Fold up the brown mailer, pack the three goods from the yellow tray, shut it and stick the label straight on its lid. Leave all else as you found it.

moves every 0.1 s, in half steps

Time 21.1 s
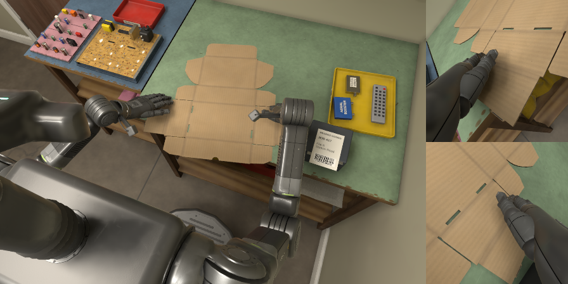C565 R538706349500597475502525597031t555604575i527643597m504655599r483644598l460622587e528684269 L431713370501600501432502427030t556396574i527357597m505347602r482356597l461379588e355682304

R487502450m501498503 Lm499503504
R485502447l500501499
R482500444m501496506l500500499
R478500443m501497505
R474502442m501496505l500501498 L500502500
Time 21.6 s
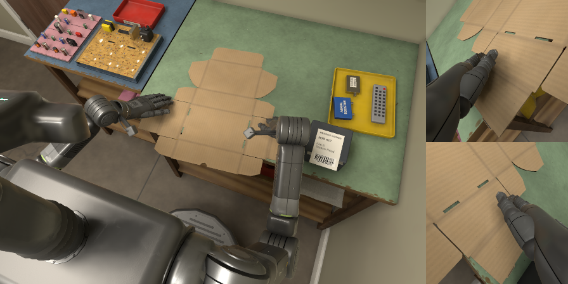C565 R535706338500597475502525597031t555604575i527643597m504655600r483644598l460622587e527688258 L431713370501600501432501427030t556396574i527357597m504347602r482356597l461379588e355682304

R476502444m501498503
R483502461m501496504l500501499
Rm501496504
Rm501498502
Rm501498502
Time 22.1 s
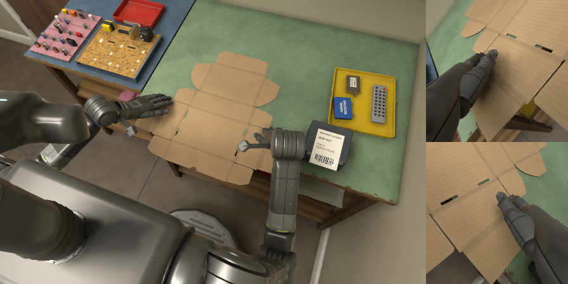C565 R530706329500597476502524597030t555604575i527643597m504653603r483644598l460623585e525690251 L431713370501600501432501427030t556396574i527357597m504346602r482356597l461379588e355682304

hold
R488494498500498500500m502499501 L499490504500504500500m500503503
R465474499507492498500 L497466510501508498500
R439474502520484498500m502499499 L493448523504518493500
R418496506531478495500m500502496 L490446539507526485500m501499499
R405524508538474493500 L490460560510534480500m500498498
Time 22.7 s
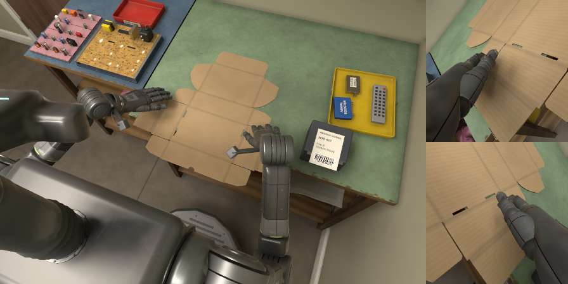C565 R521703330503599487494513599028t555604575i527643597m506649608r483644598l460623585e521691247 L430706374505600503425506435028t556396574i527357597m504349605r482356597l461379588e351678308

R400538510542472492500 L494478578511536478500m500498497
R403542515544472493500m499504495 L500492594514538477500e507478552
R404542520544472493500 L504506602514536477500m500499499e529490555
R404542524544472493500 L510520602514536477500e550500560
R403542528544470493500 L514536601513536479500e569502566
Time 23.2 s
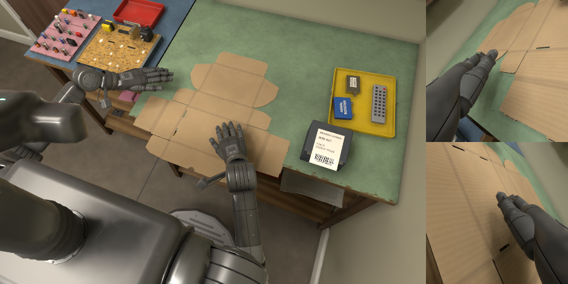C565 R500711335509598519474484595028t555604575i527643597m504650607r483644598l460623585e511693229 L430704392523597508412524458030t556396574i527357597m504347602r482356597l461379588e353673321

R425540525535476494500 L517548587512532481500
R458536514522486496500 L519562567509526486500
R490532505 L517556539507516492500
R502530501 L511534518
R504524501504500499500
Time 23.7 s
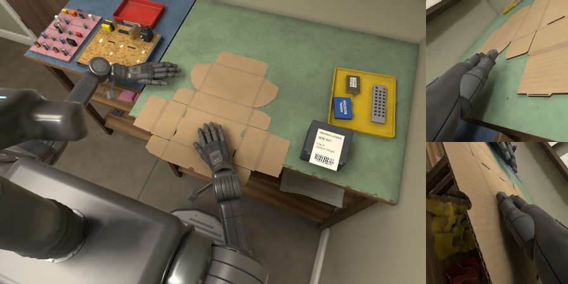C565 R488720340508591540461466586028t555604574i527643597m504650606r483644598l460623585e508692224 L435716409537592508410538480030t556396574i527357597m504347602r482356597l461379588e369674332

R504520501513500493500t499500501
R505518504520500490500t499500502m500503496
R506516506523500486500m501503496
R508514509523502486500t502498503m501503495
R508514509524502484500m501503495
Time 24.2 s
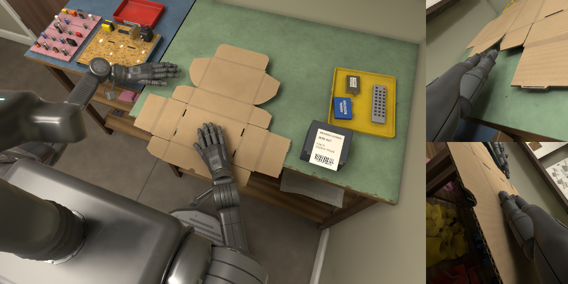C565 R488721341513582555459454579027t554606572i526644596m504651605r483644598l460623585e507691220 L434716409537593509410538480030t556396574i527357597m504347602r482356597l461379588e369674332

R509512511524500484500t502497503m501503495
R509512511524500484500t502497503m501503494
R508512509519500487500t503497504m501503494
Rt502497504m501503494
Rt501498504m501504493
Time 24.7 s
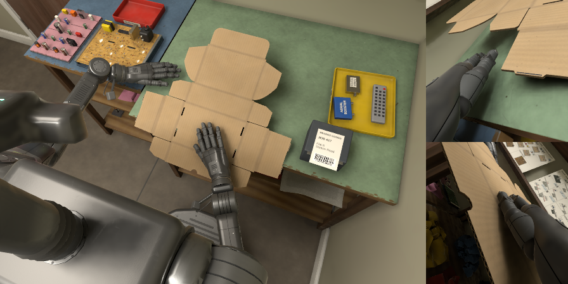C565 R489722344519569569455443569029t554605574i526644596m504653603r483644598l460623585e505691218 L434716409537593509410538480030t556396574i527357597m504347602r482356597l461379588e369674332

R506508502497502497500t502497504i501498502m501503493
Rt503497503m500504493
Ri502498503m499501498
Rt504497503i502497503m499498504
Rm500497505 L504500501
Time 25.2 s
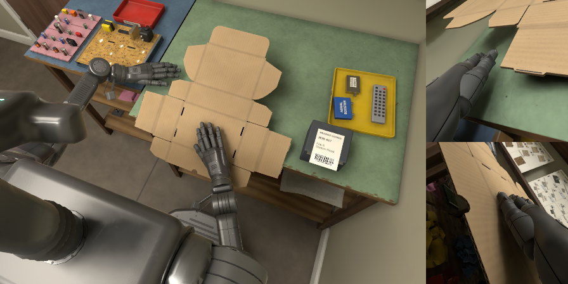C565 R489722344519569570455443569031t554604575i527645596m504657598r483644598l460623585e504691218 L434716409537593509410538480030t556396574i527357597m504347602r482356597l461379588e369674332

Rm500497504 L506500502
Rt504496503i501497503
Rt504497502i501497504
hold
hold
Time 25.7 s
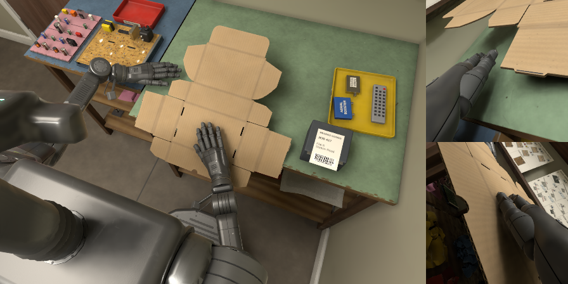C565 R489721344519569570455443569030t555604575i527644596m504654601r483644598l460623585e505691218 L435716409537593509410538480030t556396574i527357597m504347602r482356597l461379588e369674332

Rt504497502i501497504 L534500498500518500500
Rt505497502 L569502494500538500500
Ri501497504 L595502492500550500500
Rt505497501i501498502 L595504490499550502500
Rt505497502 L585504491499544502500
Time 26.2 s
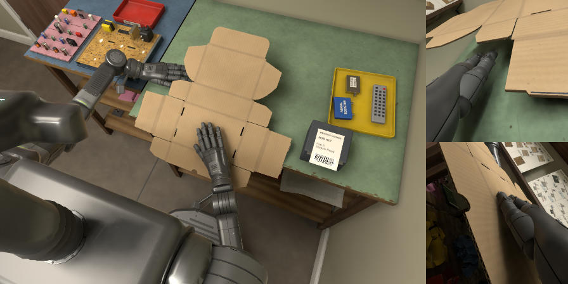C565 R489721344519569570455443569030t555604574i527644597m504654601r483644598l460623585e505691218 L449717407538593499408538505030t556396574i527357597m504347602r482356597l461379588e384669342

Ri500497503 L574506492499538502500
L566508491500532500500
Ri500496504 L572512477500522500500
Ri500496504 L580520460
R503508499485502500500 L562520463
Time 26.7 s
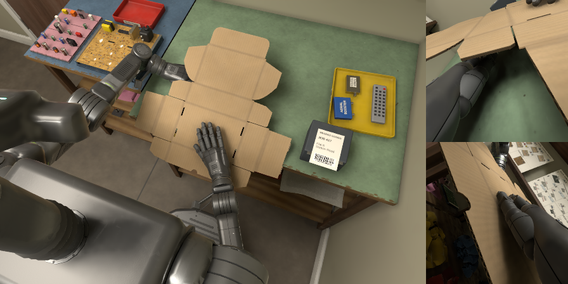C565 R489722344519569570455443569030t555604574i527644596m504654601r483644598l460623585e505691218 L467720402536593490411538526030t556396574i527357597m504347602r482356597l461379588e403660350

R502506494474502504500 L532510479
R501504492463502509500
R499504489461500511500i499496505
R497508489462500513500
R497512491464500516500m500499501e509506526
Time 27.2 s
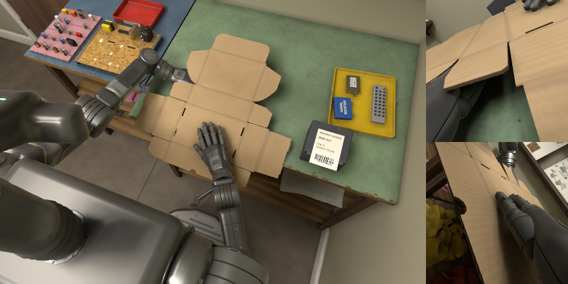C565 R488721341512583555459454579032t557603575i527645595m504655600r483644598l460623585e509691221 L471721399536593490411537526030t556396574i527357597m504347602r482356597l461379588e404663348

R496514492464500520500i500494507e507508530
R497516495466500521500t501499500m501497504e511508533
R497520495464500520500t497502499r500499501e512506535
R497522497462502520500m502495506r500498503e511504537 L501496503
R499524497469500513500t497502499i500493508m501493508r500496505e506504533 L508476501
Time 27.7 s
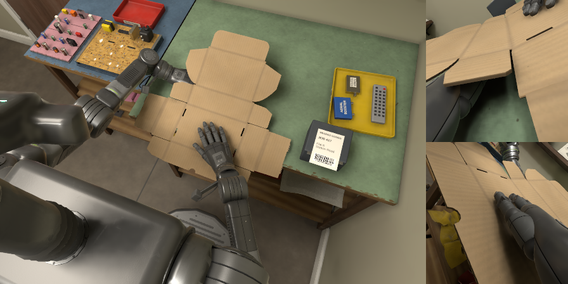C565 R486721339493593536467463587034t558603575i527646594m504658596r483649593l460623585e512692225 L471721399536593490411537526030t556396574i527357597m504347602r482356597l461379588e404663348

R501524498475500505500m501492509r499496505e500506525 L518452495
R503526499479500500500t499501499i499492508m501493509r499493508 L513442485
Ri499492509m501491511l500499502 L500448473
Ri499491509m501490512 L488466458
Rm501491511r498493508l500498502 L482478450
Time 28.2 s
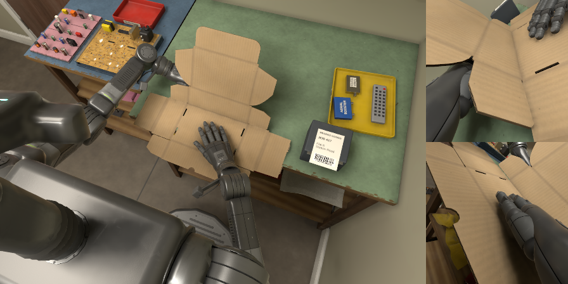C565 R485721339489594533468465588032t556604574i527645595m505657598r483648594l460624585e513692226 L472711395536593490411537526029t550395577i527357597m504347602r482356597l461379588e396668344

Ri499491509m501490511r498493508 L478490451504500499500t505500497e438534464
Rr498494507 L477496455513496498500t506501497
Ri498491509m500491509l500501499 L479504462519494500500t507501497
Ri498491509m500490510r499494506 L481510467519494500500t510502498
Ri498491509r499494506 L486514472517496499500t510503498
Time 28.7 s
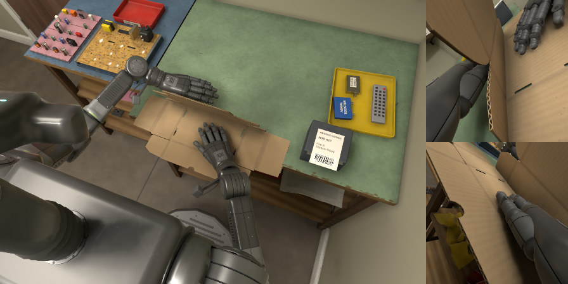C565 R485721339489594533468466588030t556604574i527643597m504654601r482645597l460623585e513692227 L467710386536593501410535526028t551394573i527357597m504347602r482356597l461379588e383676334

Ri498491509 L487518475513498498500t509503499
Ri498491509m500490510 L491518482l499498497
L494512492504500501500t508504500
Ri498491509
Lt510505501
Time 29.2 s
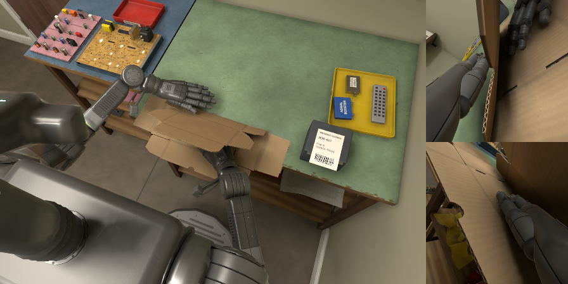C565 R485721339489594533468465588029t556604574i527643597m504654601r482644598l460623585e513692227 L465712383537593507410534526027t553394572i527357597m504347602r482356597l461379588e378679330

Ri498491509m501490510
Lt510505502
Ri498492509 Lt509505502
Lt510506502
Rm501490511 Lt511507502
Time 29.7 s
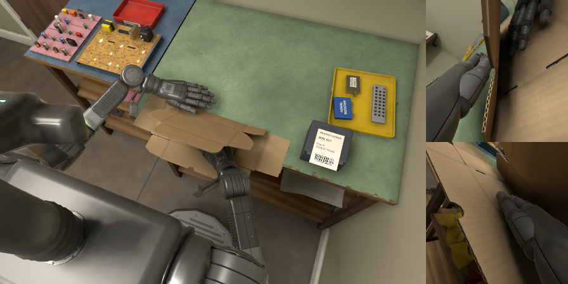C565 R485721339489594533468465588029t556604574i527643598m504654601r482644598l460623585e513692227 L465711383537593506410535526028t553395573i527357597m504347602r482356597l461380588e378678330

Ri499493508r499496505 Lt509505502
Ri498491509 Lt511506502
Ri498490510m501490510
Ri498489511m501489511 Lt512506502
Ri498491509r500494505 Lt511505502
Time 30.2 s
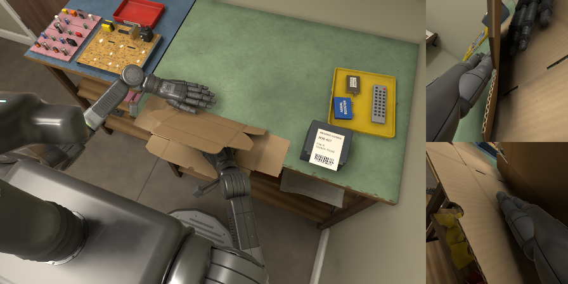C565 R485721339489594533468465588029t556604574i527643598m504654602r482644598l460623585e513692227 L465711383537593506410535526030t554396574i527357597m504347602r482356597l461379588e378678330

Rm501490510 Lt512506502
Rr500496504 Lt511505502
Ri498491508
Ri498492507 Lt510505502
Ri498493506r499497503
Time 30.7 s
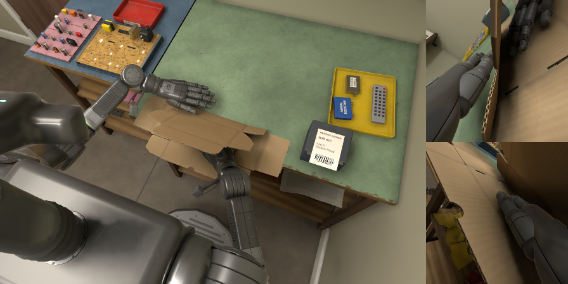C565 R485721339489594533468465588029t556604574i527643598m504654602r482644598l460623585e513692227 L465711383537593506410535525030t555396574i527357597m504347602r482356597l460379588e378678330

Ri499494506
Rm501490510
hold
Ri498494506r500496504
hold
Rm501489511 Lt509505501
Ri498493507 L501508504501504503500t509504501
L509500518493506502500t510505501
Rm500488511 L517494533485508502500t508504501
Rr500496505 L522494543480510502500t507504501
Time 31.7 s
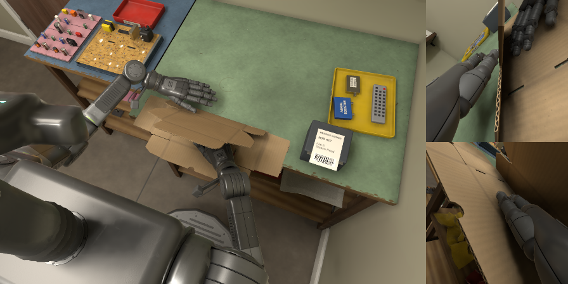C565 R485721339489594533468466588030t556604574i527643597m504654601r482645597l460623585e513692227 L467711385537593500410536526032t560399575i527357597m504347602r482356597l460379588e382676334

Ri498493508 L525498546480508502500t499500501
Rm501488512 L525502548487506502500t496498501
Ri498493507m501487512 L522508549494502500500t495498500
Ri498493507 L520520548t498499499
Rm500487513 L516524541t499499499
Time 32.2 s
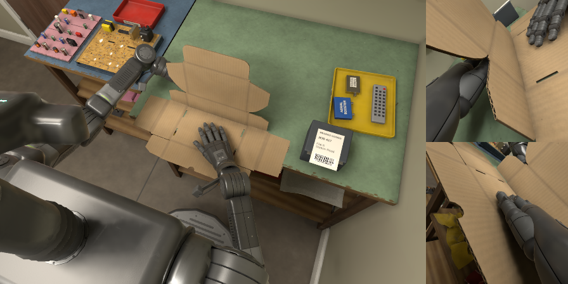C565 R485721339489594533468466588029t556604574i527643597m504653601r482645598l460623585e513692227 L472712395536593489411538526031t557398575i527357597m504347602r482356597l460379588e397667345

Rm500487513 L511516524t499499499
Ri498494506r499496504
Rm500487512 L499502502
Rr499497503 Lt499499500
hold
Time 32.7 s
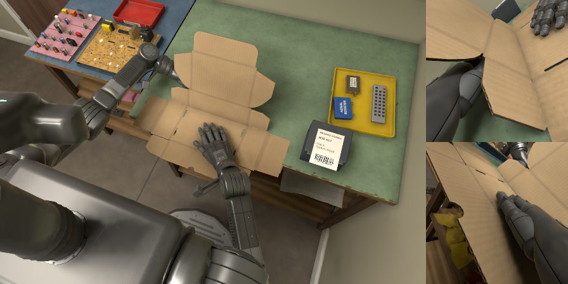C565 R485721339489594533468465588029t556604574i526643597m504653602r482644598l460623585e513692227 L473714398536593490411538526030t556397574i527357597m504347602r482356597l460379587e401665347

Rm501487513r500497503
Ri499495506
L499502502t501500500
hold
hold
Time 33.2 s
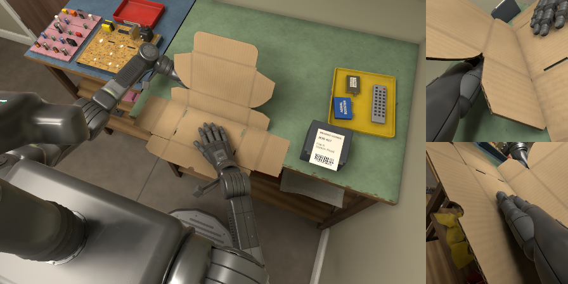C565 R485721339489594533468466588030t556604574i527644597m505654601r482645597l460623585e513692227 L473714398536593490411538526030t557397574i527357597m504347602r482356597l460378587e401665347

Ri499495505
Lt498499500
L499500504
Ri498495506 L466500523
R504524495m500486514 L422500549t501500500
R503502497 L384498556499490502500
R503474497i498496505m500485514 L370496545501480504500l500500499
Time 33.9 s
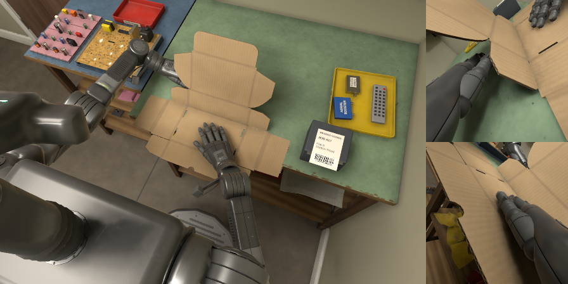C565 R485721339489594532468466588030t556604574i527644597m504654601r482645597l460623585e513692227 L464714404536593490411538526030t556396574i527357597m504347602r482356597l460378587e397661350

R503462497i499496504m500486513 L371494518499470508500t499500500l500499498
R503462497m500487511r500501500 L382484496501464509500t499500500e366542441
R503468497i501502498m500491507r500503497 L387478473501460511500t499500500
Ri501504495m500495503 L384470455501456511500
Rm500507494r500502497 L391470447499458510500
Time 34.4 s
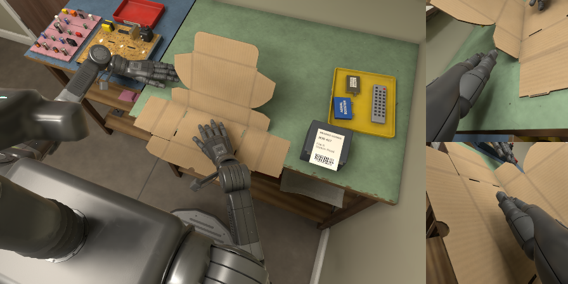C565 R485713338490596526468472590021t556604574i526642599m505637616r482643600l460623585e513692231 L431711404530595501405530497030t555396574i527357597m504347602r482356597l461380588e366669336

Ri501500499m500512490r500503497 L429476459500474506500
Ri500499500m500512489
Ri501503496m500509492r500502497
Rm500505495r500502498 L503500503500500500500
Rr500500499
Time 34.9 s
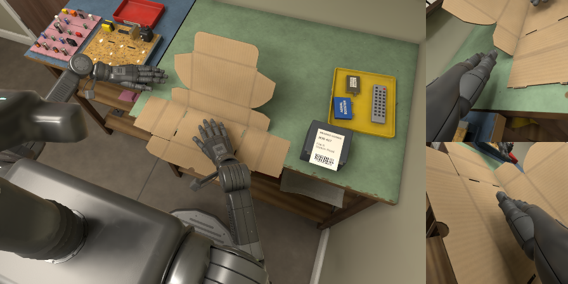C565 R486713338491596526468473591028t556604574i526640601m504654602r482645597l460623585e513693231 L422708399527596504405528486030t555396574i527357597m504347602r482356597l461379588e354669327

R500498500m500502498r500499500
Ri500503496m500503497r500499501 B495500500
B484500500
Rm500502497 B472500500
Rm500501499 B469500500
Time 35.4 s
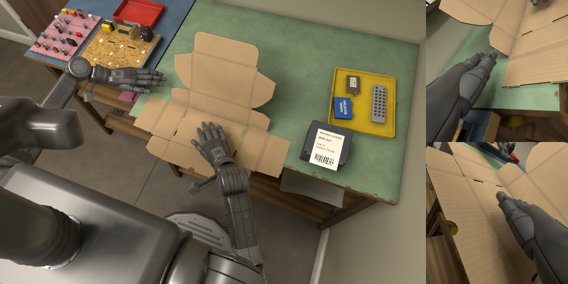C565 R484713334490596525468473591029t556604574i526641601m504654601r482645597l460623585e511693226 L420708395527596504405527486030t555396574i527357597m504347602r482356597l461379588e352669322

Rm500499501 L499494491 B478500500
hold
Rm500499500
Rm500500499
Rm500500499
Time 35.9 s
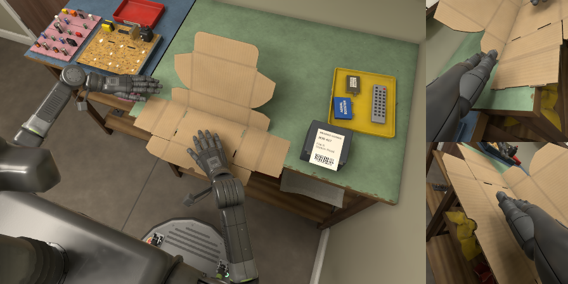C565 R481713328491596526468473591028t556604574i526641601m504653602r482645597l460623585e509693221 L418708389527596504405528486030t555396574i527357597m504347602r482356597l461379588e351670317

hold
Rm500500501
hold
hold
hold
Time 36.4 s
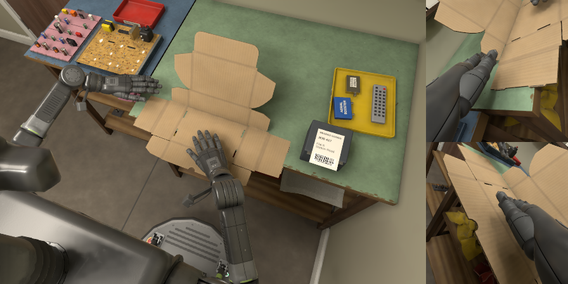C565 R481713328491596526468473591028t556604574i526641601m504654602r482645597l460623585e509693221 L418708389527596505405528486030t555396574i527357597m504347602r482356597l461379588e350669317

R497498463 L497514470503520499500
R490500426502500501500 L500528441505538497500
R486506399508502502500 L535532436508552496500
R483514400515502505500 L584526453510554495500
R484522405521504507500i500499500 L626520473508554496500
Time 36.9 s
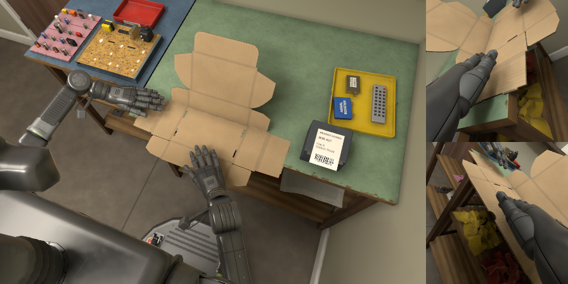C565 R478714313490595530469468589028t556604574i526641601m504653602r482645597l460623585e508688202 L423713379531595501406530515030t555396574i527357597m504347602r482356597l461379588e354672317

R483528409522504509500i500503496 L641520479507550498500
R483538415524504510500 L639514471505532497500
R482552423525504508500 L626516458503514499500
R487576454527504508500 L582526465
R494590494525504508500 L539536483500500500500
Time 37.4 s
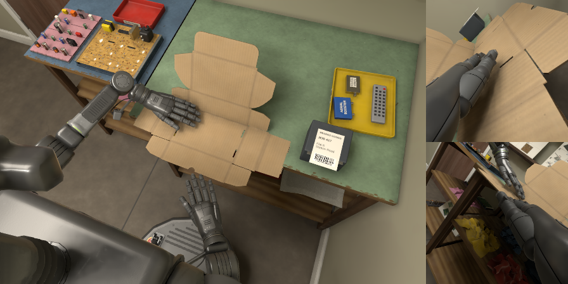C565 R474724295485586549475448582028t556604574i526641601m505653602r482645597l460623585e509674180 L453718371532595496412531537030t555396574i527357597m504347602r482356597l461379587e374676323

R511572545517502505500 L504546499
R521536574i500499500 L499546502
R520508563502500501500i501503496 L497538501r500501501
Lt499500502r500501502
Lt499501503i500504505r500501502
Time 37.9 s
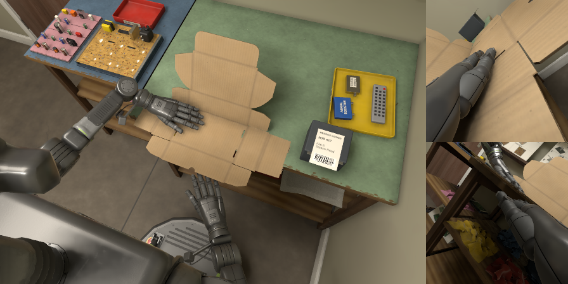C565 R476734305483581556477442578028t556604574i526640601m504653602r482645597l460623585e514681191 L454723371536593495414535537032t555394571i527352591m504343597r482353595l460378587e377677323

Lt500501503i500505506m500505506
Ri500499500 Lm500506507r500503504l500499498
Ri500503496 Lt501503504i500506507m500506508r501503504l500499497
R501500504 Lt502503505m500507508
Li500506508m500508509r501504505l499498496
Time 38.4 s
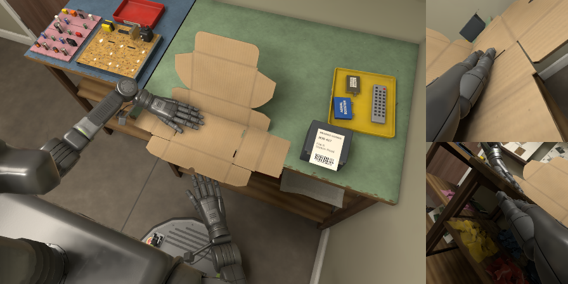C565 R476733305483581556477442578028t556604574i526640601m504653602r482645597l460623585e514681191 L455723371537593495414536537032t555394571i527353592m504343598r482353596l461379587e377677323

R503502505 Lt501503505i500507508m500509510l499498496
Lt502504505i500507509r500504504l499498497
Ri500499500 Lt501504505i499509510r500504504
Ri500503496 Lt501504505m500509510
Lt501504506i499510511m500510511l500498498
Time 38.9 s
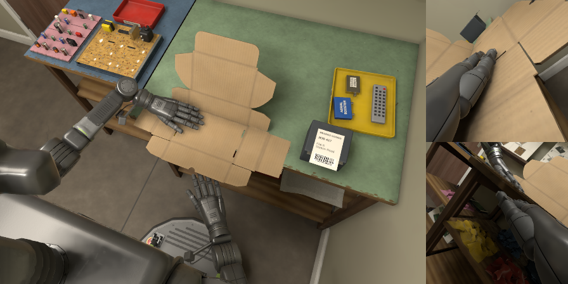C565 R477734305483581556477442578027t556604574i526639602m504653602r482645597l460623585e514681192 L455722371537593494415536537031t556396573i527354594m504345599r482355597l460379587e377677323

R502484501 Lt503504506i499510511
R503458499494498498500 Li499510511m500510511
R504438499490496497500i500499500 Lt501504506i499510511
R510430503487494496500i501503496 Li499510511m500510510l500500499
R517432514485492495500i501503496m500501498 Li499511511
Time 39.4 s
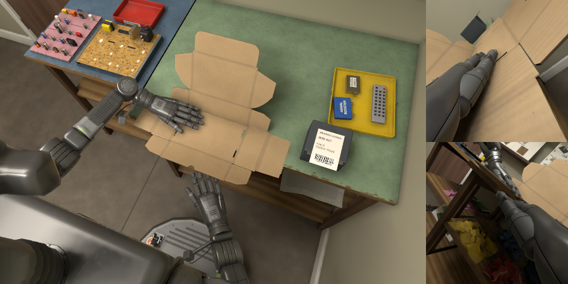C565 R477727304484584552475445580027t556604574i526639602m504653603r482643599l460623585e515680189 L455722371537593494415537537030t556396574i527355596m504346601r482356598l460377585e377677323

R522434524483492495500m500501498
R525436535483492493500e526514538 Lt501504505r500501501l500501500
R527436542483492493500m500502498r500504495l499501498e527518553
R531440549483492493500m500501500e535522570 Lr501500500
R533450554483492493500l499503496 L492532499t501503504l499497496
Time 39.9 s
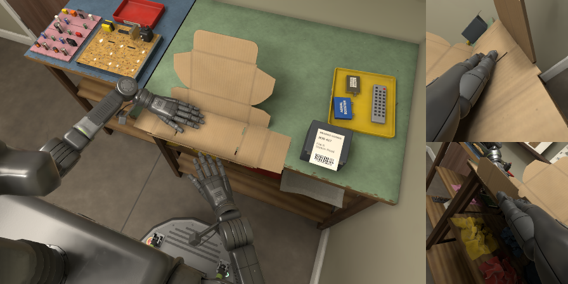C565 R483712310485592537466461586029t556604574i527640601m505655601r485640603l461620587e521682199 L455722371538592494414537536030t555397575i525356597m503347602r482357599l461381590e377677323

R534468557483492493500m500499501r498506493l499502497 Ll499496495
R533484556483494493500r496506493 Li501510510r501500500
R530500551483496493500r495506494l500501500 Lt501502503m503508509r500499500
R526512544485498493500r495504495l500500501
R519516533r494503496l500500501 Lt502503503i502510510r500499499
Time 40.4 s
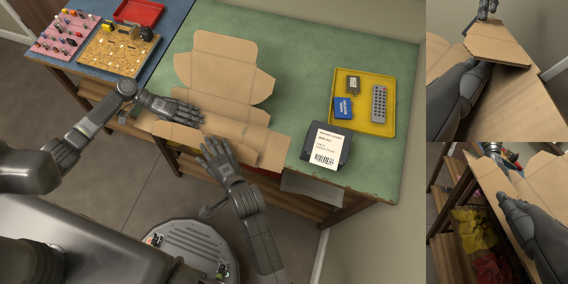C565 R490708321489596524460474588028t556604574i527640601m505653602r485647595l460624584e530685217 L455722371538592494414537536030t555396575i526356596m503346602r483355598l461380588e377677323

R510512520494500498500r494502498 Lm503509509
Rr493502497 Li502511511r500502502
Rr494501499 Lt501502503m504509509r500499498
Rr494500500 Lt503503503m504509508
R505504506497502501500 Lt501502503i502511511
